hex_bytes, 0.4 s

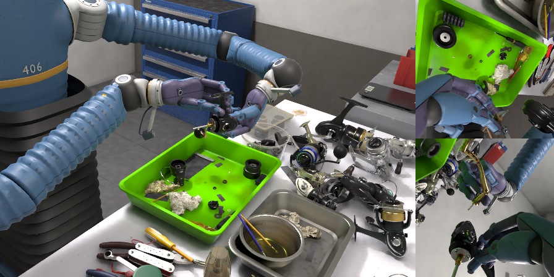R 60 359 743, 73 -6 -68, 67 -11 73, 11, tips 15 29 144, 23 57 143, 6 53 142, -11 50 138. L 59 429 823, -85 -7 -53, 6 -100 3, 7, tips 13 -31 144, 25 -53 142, 7 -53 143, -9 -35 57. Camera 608, 4 51 86, 100 -8 0

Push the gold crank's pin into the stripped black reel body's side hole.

7AA7DA7CE8487627F1FFF80080080080680E80F80080080080080080084C94C8FF6DE8457B3FFF800800800800800800800800800800800800
